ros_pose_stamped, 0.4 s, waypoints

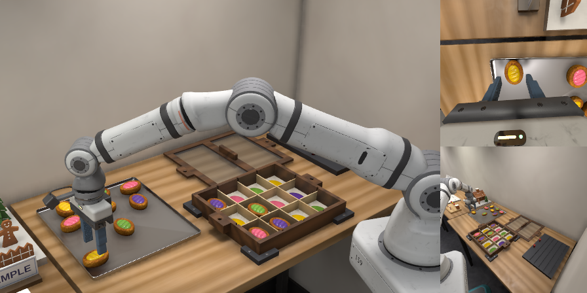R 731 -256 59, -1 1 -100, 42 -91 -1, 51. Base. Camera 763 860 869, -25 -85 -46, -96 28 1
pose: {position: {x: 0.7308, y: -0.2557, z: 0.0591}, orientation: {x: -0.977, y: -0.214, z: 0.002, w: 0.003}}
gripper: {position: 0.0509}
base: {forward: 0.0000, left: 0.0000, turn_left: 0.000}

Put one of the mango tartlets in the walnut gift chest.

pose: {position: {x: 0.7337, y: -0.2561, z: 0.0361}, orientation: {x: -0.977, y: -0.213, z: 0.002, w: 0.003}}
base: {forward: 0.0001, left: 0.0000, turn_left: 0.001}
